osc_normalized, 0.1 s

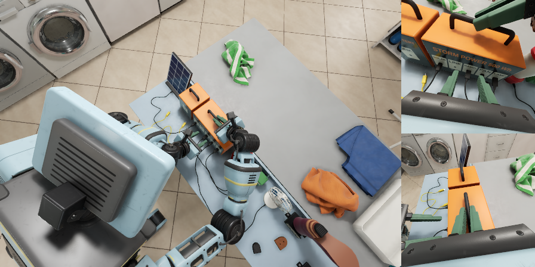R 667 -31 805, 18 75 -63, 98 -13 12, 10. L 570 -24 737, 75 -6 -65, -8 -100 0, 44. Base. Camera 371 -185 1685, 22 18 -96, 69 -72 2

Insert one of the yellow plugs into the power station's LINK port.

[0.000, 0.000, 0.000, 0.000, 0.000, 0.000, 0.99, -0.002, 0.140, -0.002, -0.001, 0.006, 0.051, 0.20, 0.000, 0.000, 0.000]
